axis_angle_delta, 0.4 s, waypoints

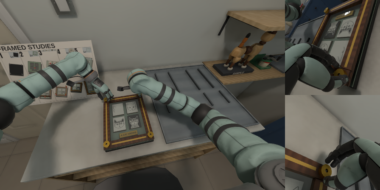R 530 -88 62, 0 0 -100, 95 -32 0, 21, tips 5 22 104, 20 54 105, 5 57 105. L 524 91 63, 0 1 -100, 54 84 1, 21, tips 21 -23 104, 20 -57 105, 4 -55 104. Base. Head -12 42. Camera 143 -16 512, 63 -15 -76, -20 -98 3

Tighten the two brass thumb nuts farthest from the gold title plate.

right position: 0.0 -0.1 -0.1; rotation: 0.01 0.00 1.00 21.9; gripper: 3.3; thumb: 0.7 -0.5 0.1; index: 0.0 0.7 0.0; middle: 0.0 0.6 0.0
left position: -0.1 0.0 -0.3; rotation: -0.03 0.01 1.00 21.6; gripper: 3.3; thumb: -0.8 0.6 0.0; index: 0.0 -0.4 0.0; middle: 0.1 -0.7 0.0
base: 0.0 0.0 0.0
